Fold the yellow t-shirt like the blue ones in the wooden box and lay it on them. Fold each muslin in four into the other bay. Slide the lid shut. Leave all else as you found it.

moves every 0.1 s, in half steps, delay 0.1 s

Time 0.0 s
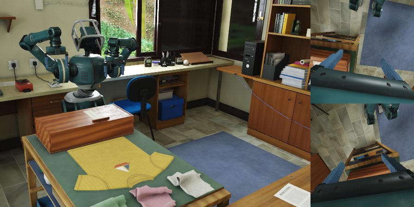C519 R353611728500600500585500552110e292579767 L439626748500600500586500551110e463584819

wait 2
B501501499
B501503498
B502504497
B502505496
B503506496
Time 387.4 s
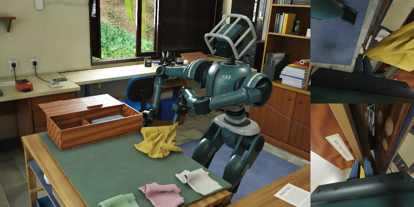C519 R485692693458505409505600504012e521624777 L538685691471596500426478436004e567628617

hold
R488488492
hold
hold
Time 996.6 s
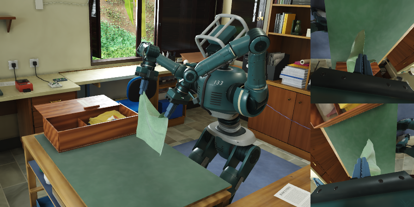C519 R490617618480595476579531553002e491575705 L521629576458591506428471437002e607539563

hold
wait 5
R499500502498500504500 L500500500497498501500
R499500502497500505500 L501500498496498503500e503496508
R499500502496502507500 L501500498493498505500e504496506
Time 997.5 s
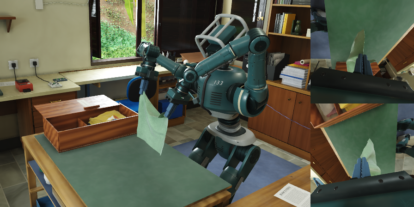C519 R490617618478594475579532553002e491575705 L521629576458590505428470437002e607539564

R497500501495502509500 L502502496492496507500e504496509
R499500502495500511500 L502502496489496508500e505494516
R498500504494500512500 L503500495489496508500e505492516
R498500504494500512500 L502500496489496508500e504492515
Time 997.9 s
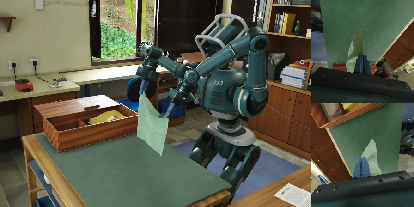C519 R490617618471592472577539551002e491575707 L521629575453588498432462438002e608538566

R498500504495500511500 L502502496492496507500
R499500502496502507500 L501502498493498505500e502496514
R499500502497502505500 L501500498
R500500500 L501500498497500501500
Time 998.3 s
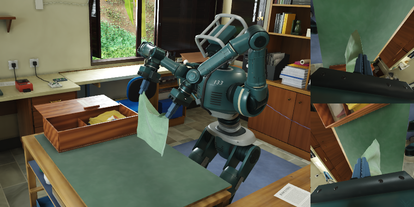C519 R490617619465588469574546549002e492575709 L521629574449585492435455439002e608537569

hold
hold
hold
hold
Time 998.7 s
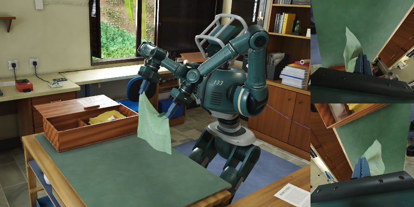C519 R490617619464588469574547548002e492575709 L521629574449585491435455439002e608536570

hold
hold
hold
hold
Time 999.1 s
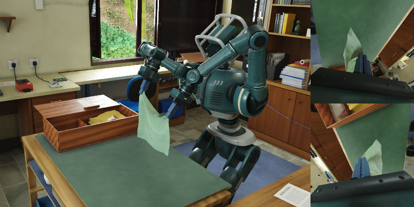C519 R490617619464588469574547548002e492575709 L521629574449585491435455439002e608536570

hold
hold
hold
hold
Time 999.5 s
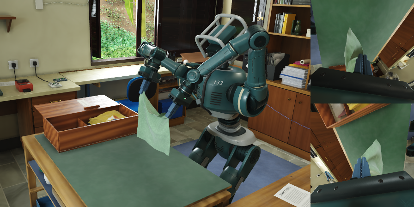C519 R490617619464588469574547549002e492575709 L521629574449585491435455439002e608536570

hold
hold
hold
R500502500 L502502501
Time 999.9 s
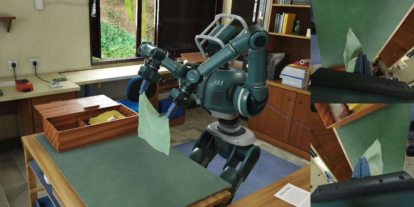C519 R490617619464588469574547549002e492575709 L521629574449585491435455439002e608536570

R502512501504498496500 L504512502503502495500
R504524504510498489500 L504522502506504488500
R503538504516500481500 L504534502511506479500
R501546503520500479500 L504542502511506474500
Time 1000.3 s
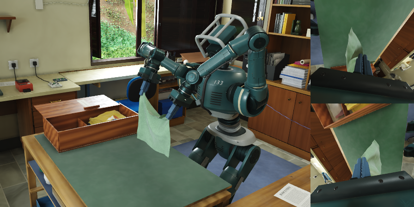C519 R490620619468590472575543551002e491576708 L522632574452588494432459439002e607538566

R497550501516498481500 L499546502509504478500e458536450
R494546499513498488500 L495544497506504483500e459532466
R481538488511500492500 L484538487502504487500e458530477
R467532477509500496500 L471532478500502491500
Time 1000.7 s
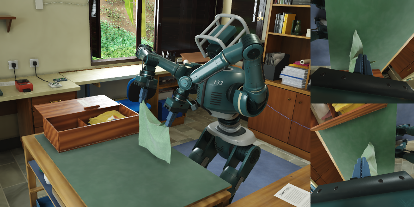C519 R489631619481597484579525556002e488579701 L521642574468595502424476440002e596547554

R457532469507500499500 L461530471499500493500
R454530468504500500500 L457530469500500496500
R456532471e493508470 L459532470
R462534474 L463536472
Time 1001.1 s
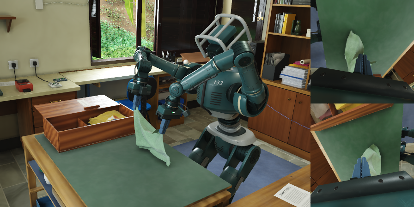C519 R482637614483598488579521557002e486581695 L514648569473596502422479440002e589552551

R465536476 L466536474
R465538476 L465538476
R465538476 L465538476e469542482
R465538476 L467538477e472548475
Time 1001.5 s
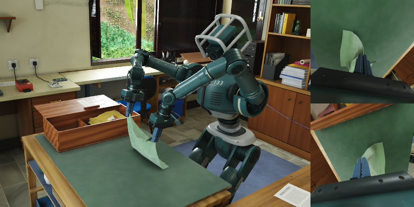C519 R473646607483598488579521557002e484585688 L505657563473596502422479441002e580562547

R465538476 L467538477e476552472
R465538476499500502500 L468538475497500501500e477554475
R465538476498500504500 L465538476496502500500e479554480
R467538477498500504500 L467536477495504502500e479552485
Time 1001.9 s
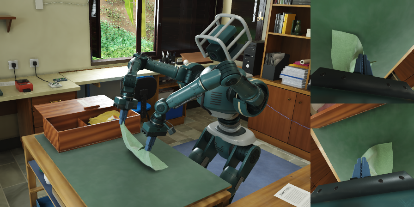C519 R465654602482598488579521557002e482590682 L498665558473596501422479441002e575574542

R469534478497500505500 L471534478494504504500e482548487
R471530481496500504500 L474530480494504504500e487544487
R477524484496500504500 L479524485496504503500e489536490
R483518489 L485516490497502501500e494524495
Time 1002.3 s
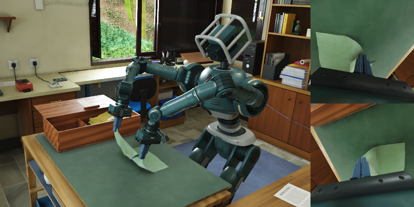C519 R459662598480597486579525556002e482593678 L492672553471596498421475444002e571584539

R494510495 L494508495497502501500
R498504499
hold
hold
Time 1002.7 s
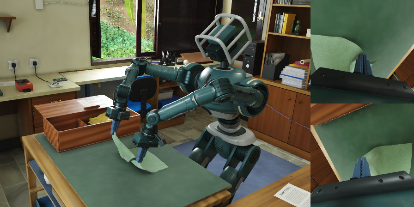C519 R457663597479597485578526556002e482594677 L490674552471596498420474446002e571585539

R505500503498500504500 L503502499496500503500
R514502507496500504500 L508502502493500505500e508492497
R522506513494500508500 L513504505491500509500e510492494
R528508516493500510500 L518506505487500512500e512490495
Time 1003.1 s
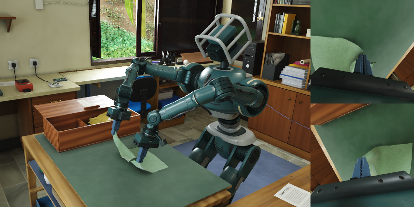C519 R459664598476596483578529556002e482594680 L491674552468595494421470447002e572584539

R531510518492502512500 L521508504483502512500e508490497
R533514519492502512500 L521512511483504512500e506504492
R526514515494500508500 L518516522487508507500e523564454
R521512513495498506500 L514508507490504506500e541620429
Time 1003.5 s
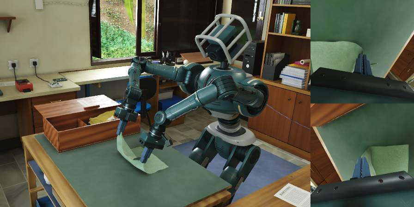C519 R466666601467592478575539553002e481593686 L496677555460590485423458453002e575588534

R518510509496500504500 L512500486490498506500e538594447
R520512510495500506500 L512502490487500507500e521548477
R524518514494500508500 L515508505486504506500e514548485
R527524518493500510500 L521512508483506507500e521566481
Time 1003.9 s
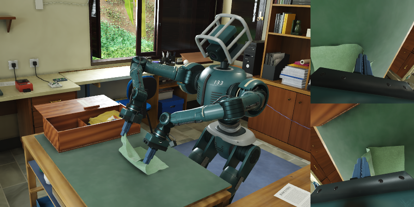C519 R469668603464590475573544552002e481594688 L498677554456587479424451456002e580601527

R529526517493500510500e500508509 L523512507483508507500e521564486
R531528518494500508500e498514508 L522510509483508507500e515552492
R530528520495500506500 L520512510484506505500e511544496
R529528522496500507500 L519512512487504504500e506542501
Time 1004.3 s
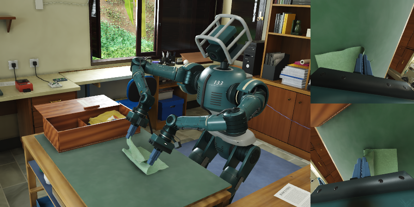C519 R476674608457585470570552549002e481597691 L503679556450581470425442468002e585615524

R529528522496500507500 L521514513487504504500e506538501
R529528519496500507500 L521514513487506504500e505534503
R527526518 L517514511487506503500e503526504
R523526516498500504500 L513514509490504502500e499524506
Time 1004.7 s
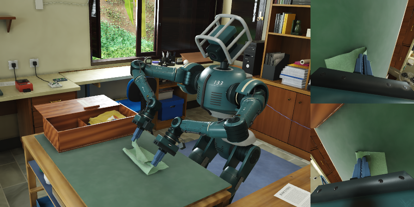C519 R482679612453582467567557547002e480601692 L507682559446577465426437476002e586621524

R516520513 L512510508493502501500e500518504
R512514508 L508506506e501512503
R506506505 L504502502498500499500
hold
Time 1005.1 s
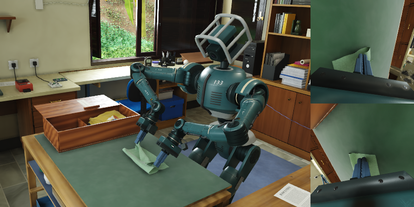C519 R486684614452581467566558547002e480605691 L510684560445574462426435481002e586625525

R500500500
hold
hold
R500500500497500501500
L502500501500500500520
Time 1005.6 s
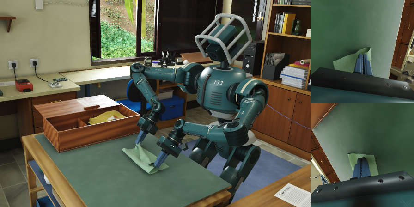C519 R486684615452581466566559546002e480605692 L510684560445574462426436481002e586625525

L504498500
L509496500500500500517
L515494501503500499500e514506494
L518490500508500497500e525512490
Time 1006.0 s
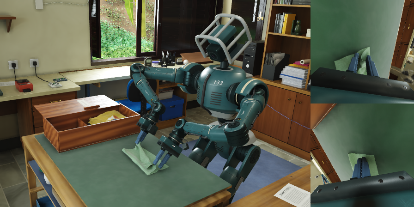C519 R486684615452581466566559546002e480605692 L511684561445575462426436481023e587625525

L520486496513498493500e532508485
L516482495515498492500
L510482494515498492500
L505482494513498491500
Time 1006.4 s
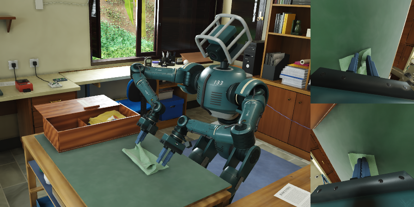C519 R486684615452581466566559546002e480605692 L515680560449580469423442474023e592626522

L504480493513496491500
L502478492514496489500
L500478491513496488500
L497478492513494488500
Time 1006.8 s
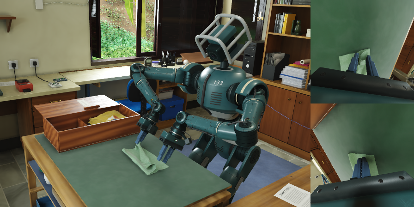C519 R486684615452581466566559546002e480605692 L515675558457587477419452466023e595622520

L496478494513494488500
L496480496510494489500
L494484495506496492500
L496488496505498494500
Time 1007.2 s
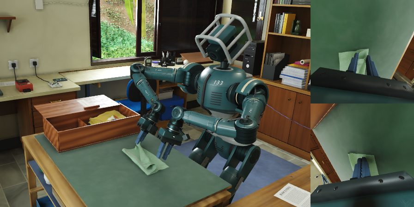C519 R486684615452581466566559546002e480605692 L515672557465592481418460459023e594620520

hold
hold
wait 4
L498502499
hold
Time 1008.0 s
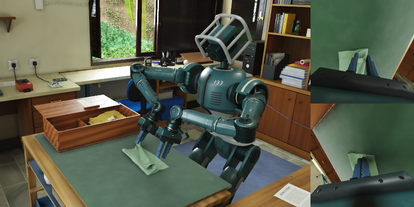C519 R486684615452581466566559546002e480605692 L514671556467593483417462458023e593619521

L500500500
hold
L498500499500498500500
L492500498502498496500
L484500496506498492494
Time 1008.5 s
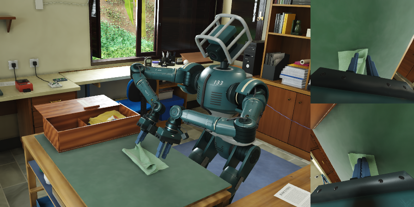C519 R486684615452581466566559546002e480605692 L514671556467593483417463458023e593619521

L476500495508498488500
L470502494509498487492
L464506491513496484500
L462506492513496482497
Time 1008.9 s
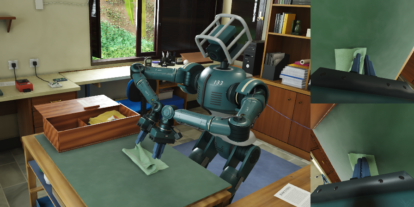C519 R486684615452581466566559546002e480605692 L507671555478597490415476453013e586619524

L462508495513498482500
L462510495513498482500
L464514495515496483500
L465518498515496483491
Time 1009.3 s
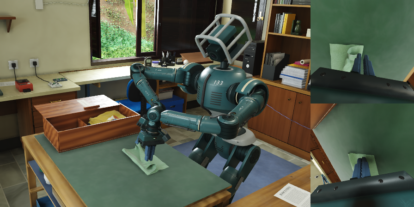C519 R486684615452581466566559546002e480605692 L500673554490600499414491450009e578620529

L469522500513498484500
L473522500511498488500
L479518498509498491500
L485514499505500494500
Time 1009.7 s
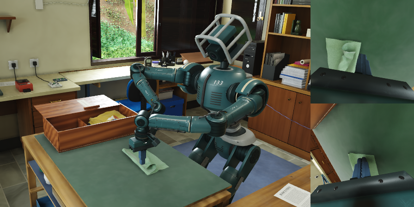C519 R486684615452581466566559546002e480605692 L493678553502600509415507448000e567621539

L493508501502500496500
hold
hold
L501498498500500500500
hold
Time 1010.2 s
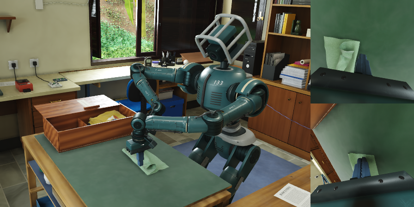C519 R486684615452581466566559546002e480605692 L492679554504599510415509449000e565622541

L499502502
L498510504501500498500
L498516504502500496500
L497520505504502496500
L498522508504502496500
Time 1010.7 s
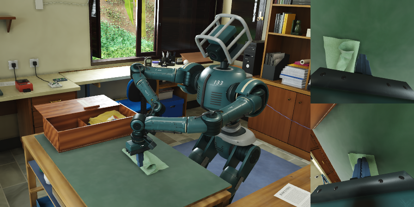C519 R486684615452581466566559546002e480605692 L492681554505599511415510449000e564622542

L503522508502500496500
L507520508501500498500
L512518511501500498500
L518512513
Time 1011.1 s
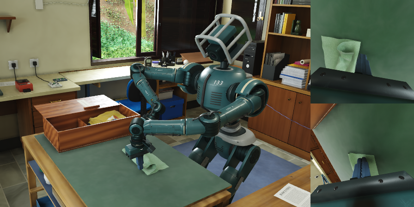C519 R486684615452581466566559546002e480605692 L492685556508599513415514450000e563625544

L520506514
L523500512499500502500
L522500513
L523500512499500502500
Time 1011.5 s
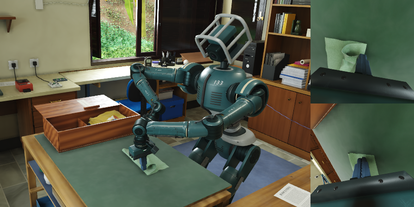C519 R486684615452581466566559546002e480605692 L497687559508599513415513449000e567626541

L523500512499500502500
L525500513498500504500
L525500513
L523500512499500502500
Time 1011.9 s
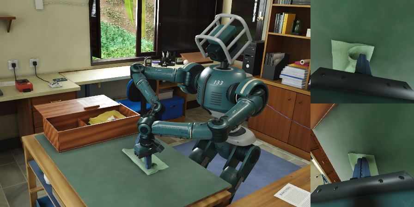C519 R486684615452581466566559546002e480605692 L503687562505599512414511449000e573627535

L523500512498500504500
L523500512
L523500512498500504500
L524500510498500504500
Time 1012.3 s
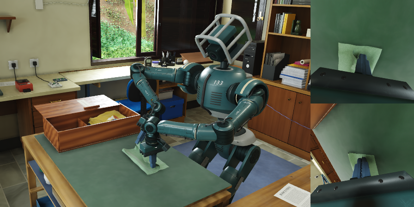C519 R486684615452581466566559546002e480605692 L508687564503599510414508449000e577628532

L524500510498498504500
L524500510498498504500e516492486
L524498510498500504500e516490486
L523498512498500504500e517498488
